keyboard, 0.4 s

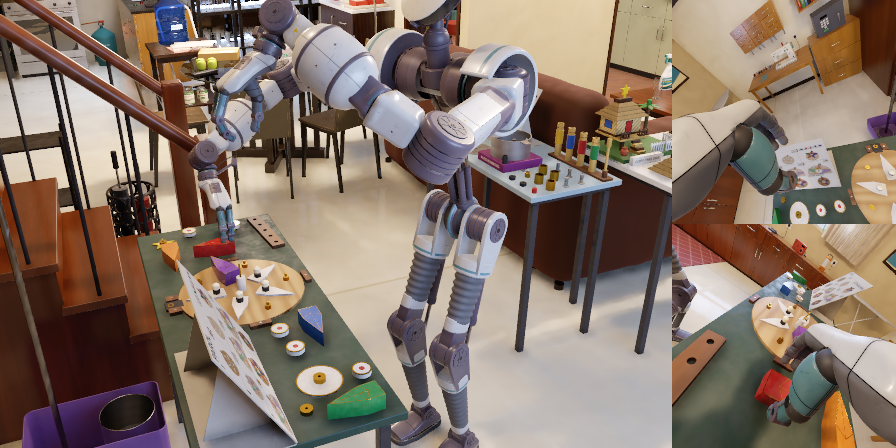R -392 944 1938, 0 100 -2, 36 -1 -93, 77, tips 21 9 153, 30 106 154, 6 107 154. L -227 449 1441, 0 100 1, 77 -1 64, 50, tips 22 -23 153, 30 -93 155, 6 -93 154. Camera 1819, -1 43 90, 100 3 0

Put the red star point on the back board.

R> f3
